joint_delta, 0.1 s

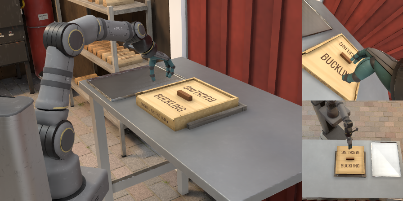R joints 6 18 -11 89 -18 40 38, 559 -167 1018, 4 1 -100, 74 -68 2, 49, tips 12 9 104, 17 70 106, 3 70 105. Torso joints 499. Base. Camera -743 -543 1525, 87 28 -41, 28 -96 -5

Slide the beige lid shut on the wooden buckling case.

R494490499510496505505501t500500500i500500500m500500500 B500500500
